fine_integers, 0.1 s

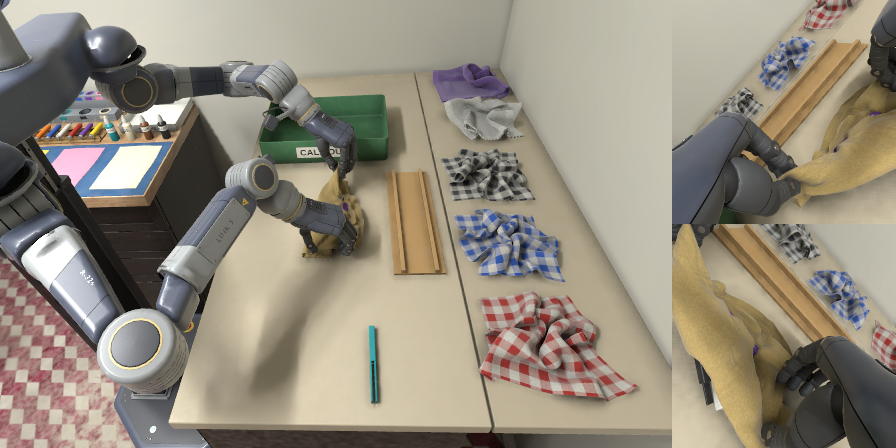R 521 -57 18, 0 0 -100, 97 25 1, 43, tips 15 18 124, 21 76 126, 4 75 125, -12 75 122, -28 78 109. L 546 130 66, 13 -5 -99, -93 34 -14, 0, tips 16 -37 124, 22 -51 126, 8 -51 126, -13 -47 122, -27 -49 109. Base. Camera 602 -637 641, -7 71 -70, 100 4 -7
52074,-5677,1839,19167,24872,89,4270,1486,1775,12423,2068,7570,12567,417,7520,12542,-1224,7550,12182,-2757,7780,10914,54613,13002,6557,-17540,25070,-1769,0,1610,-3736,12448,2239,-5059,12579,783,-5061,12561,-1255,-4678,12198,-2714,-4917,10891,0,0,0

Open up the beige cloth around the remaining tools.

52068,-5655,1676,19164,24878,84,4365,1501,1657,12431,2169,7570,12567,422,7538,12569,-1220,7557,12178,-2748,7753,10911,54601,12998,6568,-17535,25073,-1768,0,2032,-7633,10344,1824,-2672,11364,523,-3870,11906,-1254,-4723,12195,-2720,-4911,10891,-3,0,0
